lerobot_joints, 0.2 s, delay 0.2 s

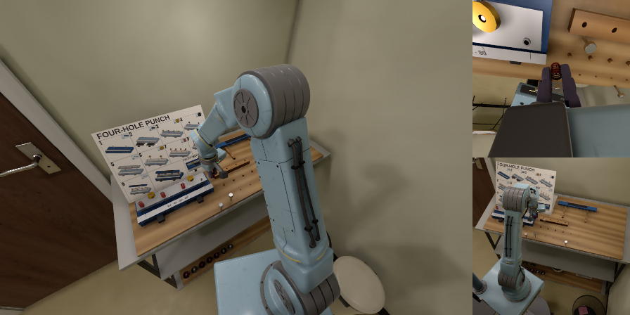R joints -17 25 9 114 -18 48 -24, 471 179 103, 0 0 -100, 65 -76 0, 14. Torso joints 472. Head -12 45. Camera 20 168 642, 69 -14 -71, -20 -98 0
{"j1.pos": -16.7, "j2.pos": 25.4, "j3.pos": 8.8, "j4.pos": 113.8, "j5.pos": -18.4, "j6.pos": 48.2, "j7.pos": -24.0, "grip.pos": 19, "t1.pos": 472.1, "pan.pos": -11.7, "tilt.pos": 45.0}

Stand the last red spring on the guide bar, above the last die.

{"j1.pos": -25.0, "j2.pos": 27.8, "j3.pos": 4.4, "j4.pos": 108.0, "j5.pos": -16.5, "j6.pos": 51.9, "j7.pos": -4.6, "grip.pos": 0, "t1.pos": 472.1, "pan.pos": -11.6, "tilt.pos": 45.0}
